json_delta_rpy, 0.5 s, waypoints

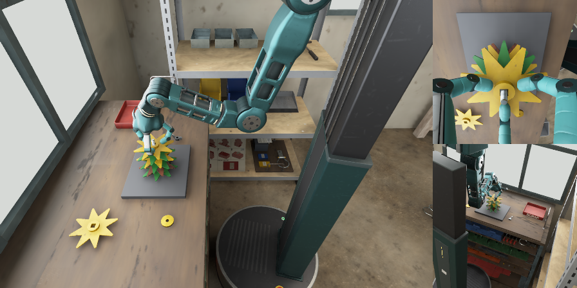R 472 75 941, 0 0 -100, -96 28 0, 43, tips 0 -29 137, 26 15 137, -26 15 137. Base. Camera 118 628 1518, 17 -72 -67, -97 -23 0

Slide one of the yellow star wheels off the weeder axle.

{"arm": {"position": {"x": 0.2, "y": -0.5, "z": -2.6}, "rotation": {"roll": 0.0, "pitch": 0.3, "yaw": 0.0}, "grip": 0.19, "thumb": {"thumb_x": 0.0, "thumb_y": 5.3, "thumb_z": -0.4}, "index": {"index_x": -7.9, "index_y": -4.3, "index_z": -0.6}, "middle": {"middle_x": 7.8, "middle_y": -4.2, "middle_z": -0.5}}, "base": {"forward": 0.1, "left": 0.0, "turn_left": 0.0}}
